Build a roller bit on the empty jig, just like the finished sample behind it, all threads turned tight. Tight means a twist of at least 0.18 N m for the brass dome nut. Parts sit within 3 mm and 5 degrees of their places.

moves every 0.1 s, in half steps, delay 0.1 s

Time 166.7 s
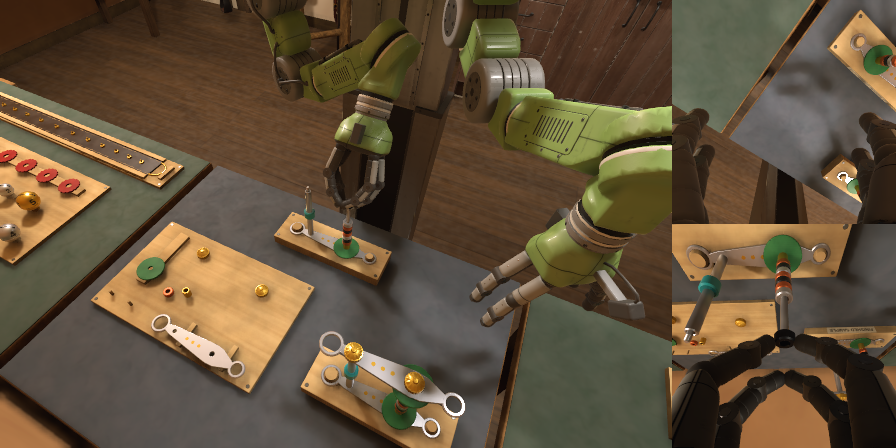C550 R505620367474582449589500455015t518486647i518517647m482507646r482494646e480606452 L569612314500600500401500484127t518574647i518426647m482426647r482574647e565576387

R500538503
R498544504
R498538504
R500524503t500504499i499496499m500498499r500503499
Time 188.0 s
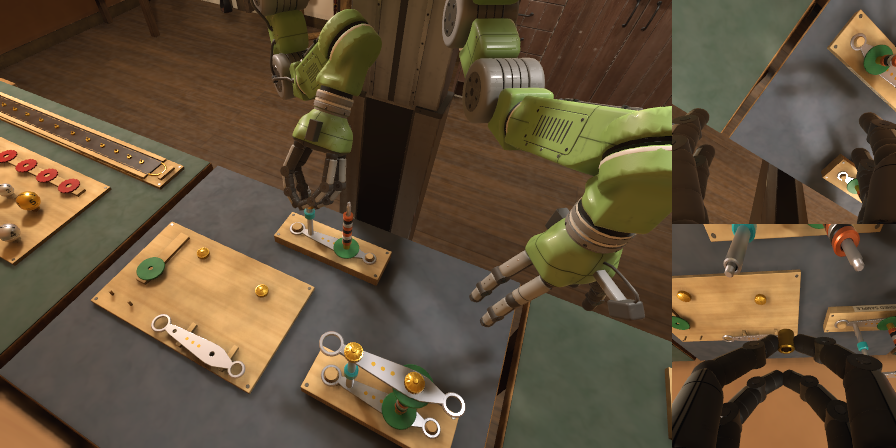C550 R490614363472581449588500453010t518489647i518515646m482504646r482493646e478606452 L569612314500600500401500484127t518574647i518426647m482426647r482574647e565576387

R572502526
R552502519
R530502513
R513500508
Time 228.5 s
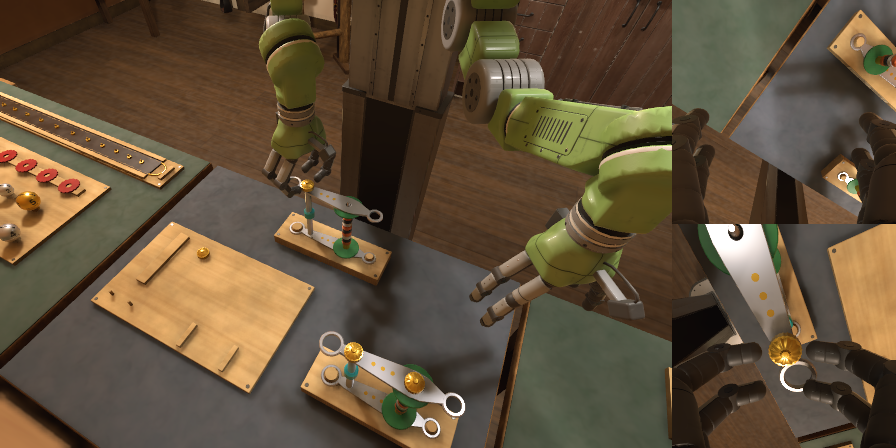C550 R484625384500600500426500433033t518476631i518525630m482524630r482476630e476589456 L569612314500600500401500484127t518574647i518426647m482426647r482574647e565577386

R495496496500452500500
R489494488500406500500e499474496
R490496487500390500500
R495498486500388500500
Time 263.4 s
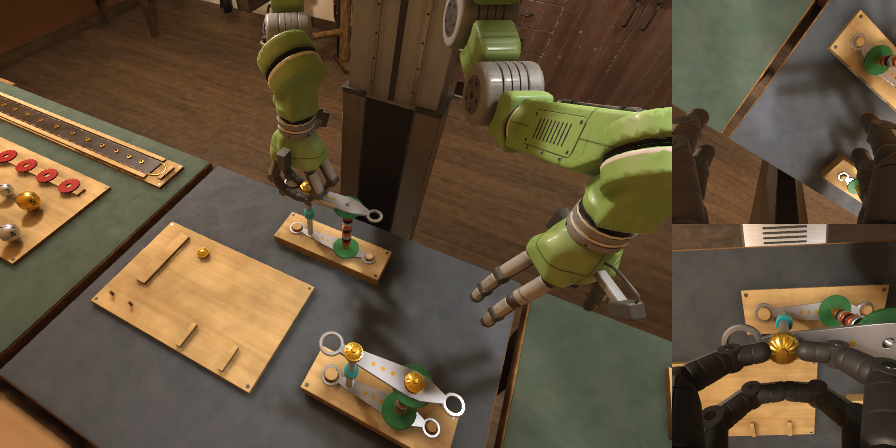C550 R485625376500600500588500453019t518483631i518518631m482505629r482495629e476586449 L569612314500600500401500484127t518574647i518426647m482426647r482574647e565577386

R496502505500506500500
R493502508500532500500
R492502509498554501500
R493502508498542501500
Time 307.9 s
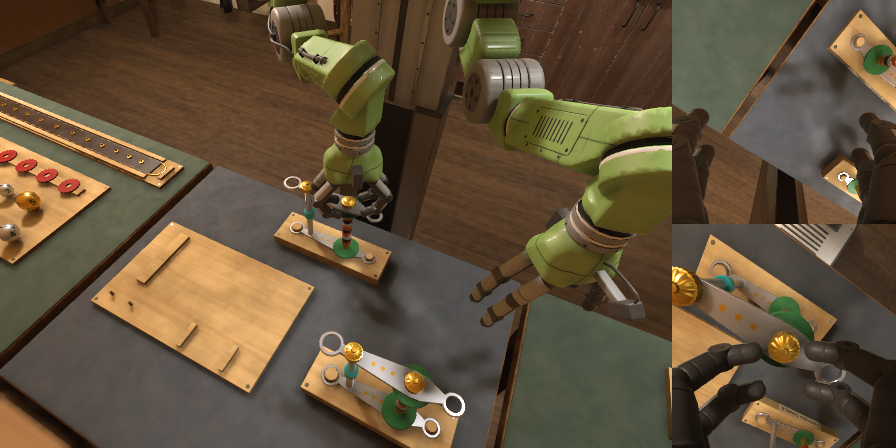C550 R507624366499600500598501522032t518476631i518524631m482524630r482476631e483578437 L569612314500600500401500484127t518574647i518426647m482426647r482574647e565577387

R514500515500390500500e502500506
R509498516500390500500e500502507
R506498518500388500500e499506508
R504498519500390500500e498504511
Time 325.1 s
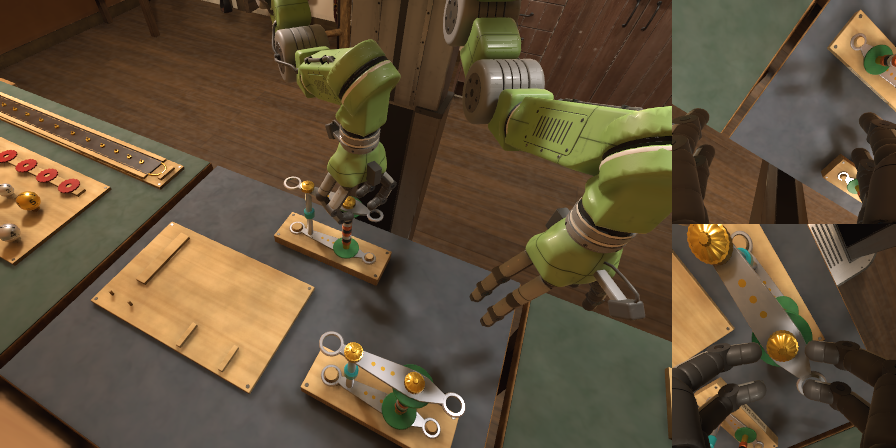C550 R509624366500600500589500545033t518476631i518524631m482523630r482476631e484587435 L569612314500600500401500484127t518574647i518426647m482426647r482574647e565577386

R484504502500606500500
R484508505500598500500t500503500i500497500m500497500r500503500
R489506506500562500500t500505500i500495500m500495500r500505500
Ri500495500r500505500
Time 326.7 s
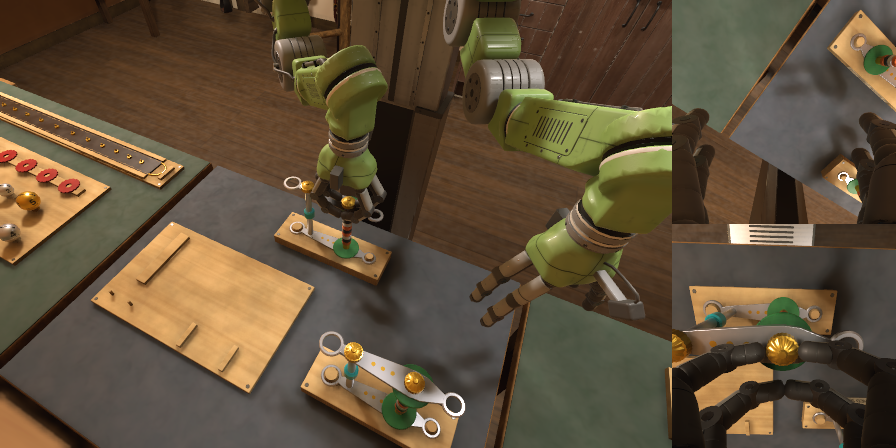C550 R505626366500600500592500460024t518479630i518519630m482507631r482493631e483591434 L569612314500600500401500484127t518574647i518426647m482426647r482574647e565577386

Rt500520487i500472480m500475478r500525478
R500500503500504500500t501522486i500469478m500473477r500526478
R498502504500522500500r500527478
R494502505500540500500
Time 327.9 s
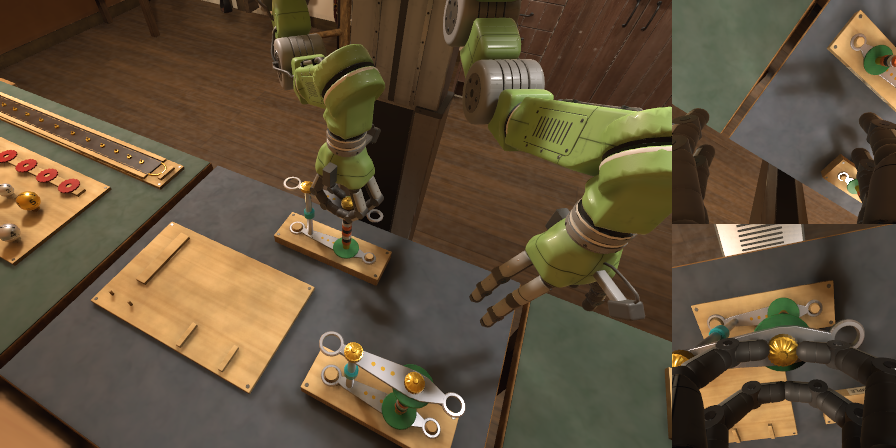C550 R504625367500600500582500442020t520482631i518518630m482505629r482495629e483590435 L569612314500600500401500484127t518574647i518426647m482426647r482574647e565577386

Rt501498500i500501500m500501500r500499500
Rt501497500i500502500m500502500r500499500
Rt501497501i500503500m500502499r500498499
Rt500493500i500507500m500506500r500493500
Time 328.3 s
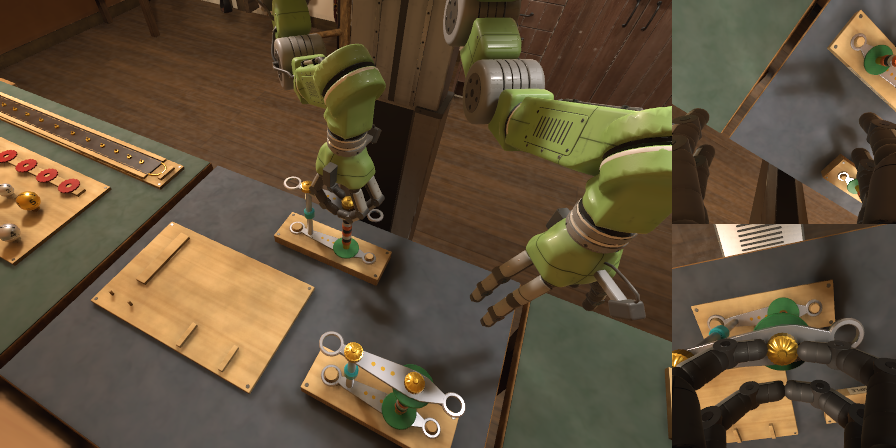C550 R504625367500600500581500442023t521480631i518519630m482508630r482493630e483590435 L569612314500600500401500484127t518574647i518426647m482426647r482574647e565577386

Rt499491501i500508500m500514500r500486500
Rt499494501i500505500m500516501r500484501
Rt498498500i500501500
Rt499502499r500493501
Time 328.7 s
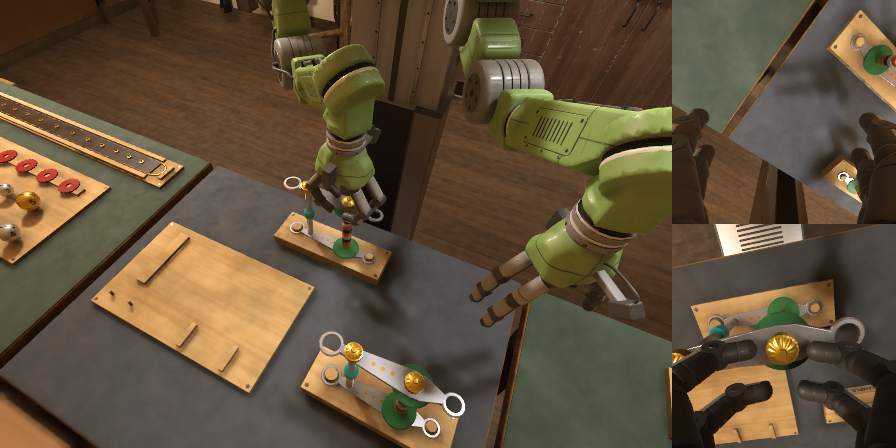C550 R504625366500600500581500442038t520472632i518526630m482521630r482480630e483591435 L569612314500600500401500484127t518574647i518426647m482426647r482574647e565577386

Rt499504499
hold
hold
hold
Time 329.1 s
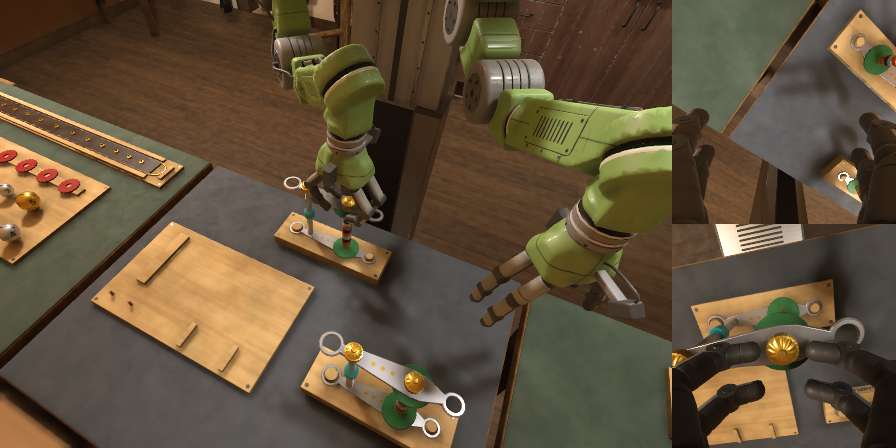C550 R504625366500600500581500442033t519475631i518525630m482525631r482475631e483591435 L569612314500600500401500484127t518574647i518426647m482426647r482574647e565577386

hold
R500486503
R498470504t500497500i500503500m500503500r500497500
R491454504t500492501i500508501m500508501r500492501
R481448504t500489506i500513508m500513508r500487508
R459456509t500489508e486446515
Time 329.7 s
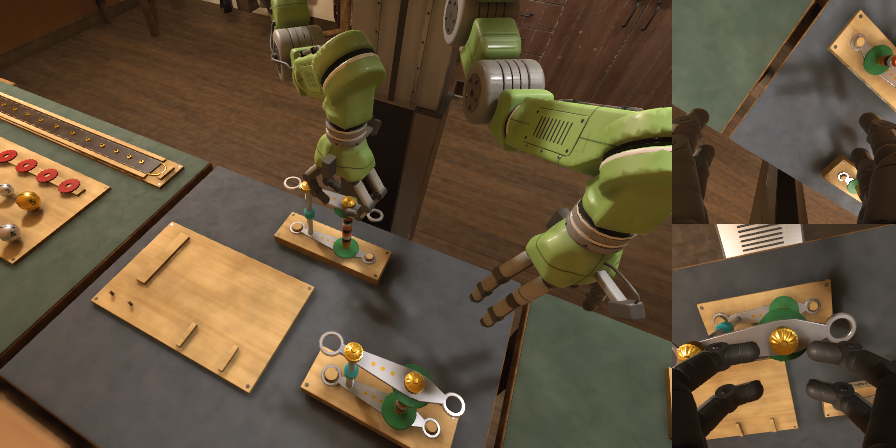C550 R504620367500600500581500442039t519473631i518527631m482527631r482473631e482585435 L569612314500600500401500484127t518574647i518426647m482426647r482574647e565577386

R436470511e481458524
R420478513
R412480513
R420482513
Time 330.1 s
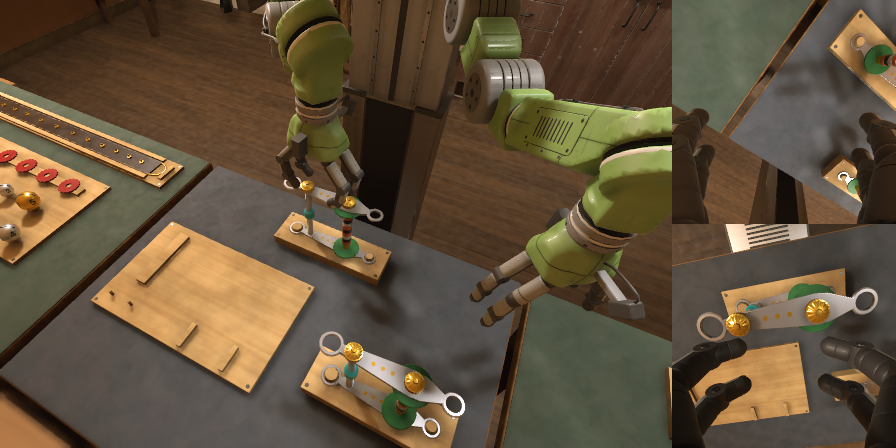C550 R491612368500600500581500442061t519462639i518538638m482538639r482462639e479576440 L569612314500600500401500484127t518574647i518426647m482426647r482574647e565577386

R433486511
R453492508
R472494506
hold
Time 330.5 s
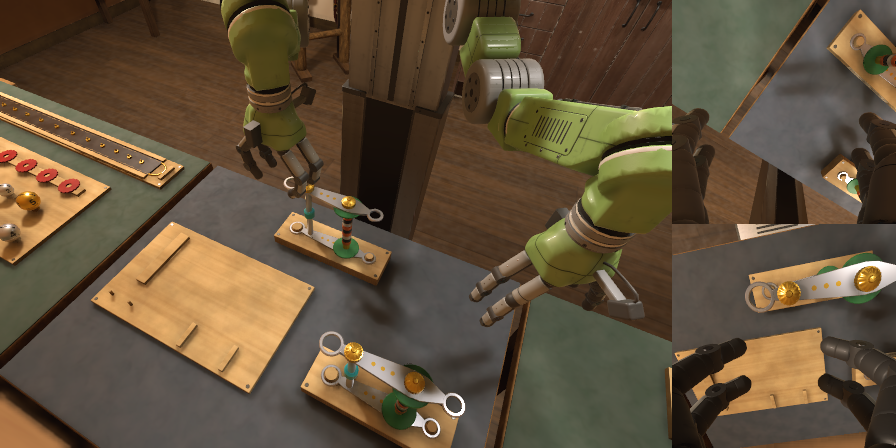C550 R477609370501600500581500442061t519462639i518538638m482538639r482462639e476573442 L569612314500600500401500484127t518574647i518426647m482426647r482574647e565577386

hold
R500500503
hold
hold
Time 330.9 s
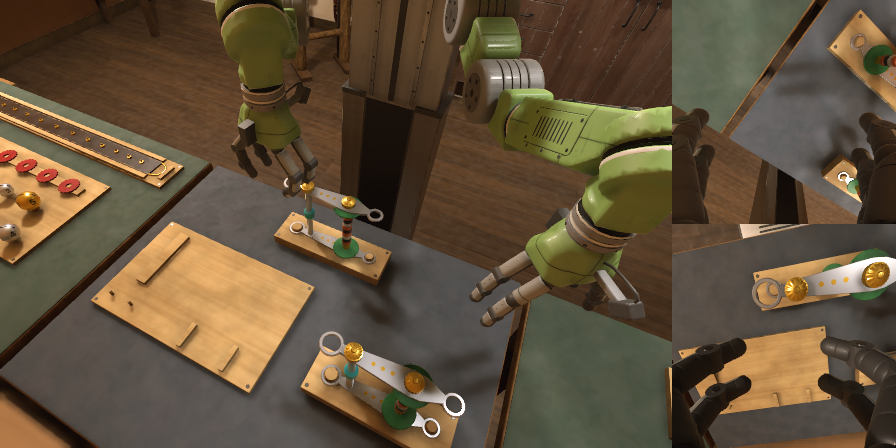C550 R475609370500600500581500442061t519462639i518538638m482538639r482462639e475573443 L569612314500600500401500484127t518574647i518426647m482426647r482574647e565577386

hold
hold
hold
hold
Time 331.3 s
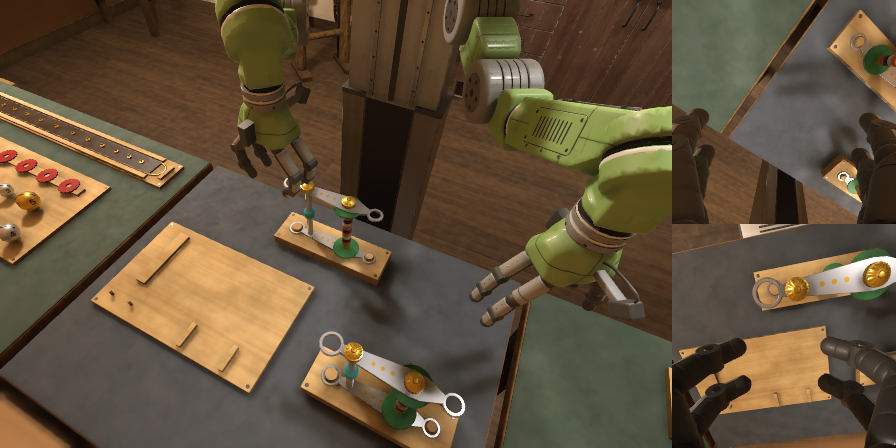C550 R475609370500600500581500442061t519462639i518538638m482538639r482462639e475573443 L569612314500600500401500484127t518574647i518426647m482426647r482574647e565577386

hold
hold
hold
hold
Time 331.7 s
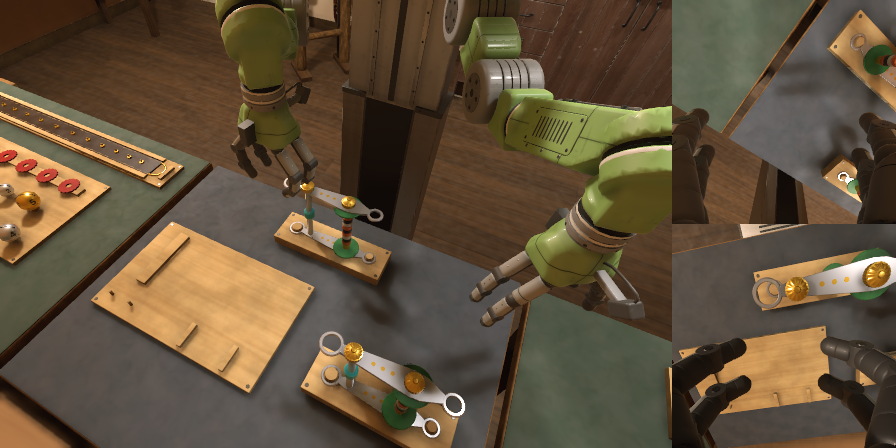C550 R475609370500600500581500442061t519462639i518538638m482538639r482462639e475573443 L569612314500600500401500484127t518574647i518426647m482426647r482574647e565577386

done
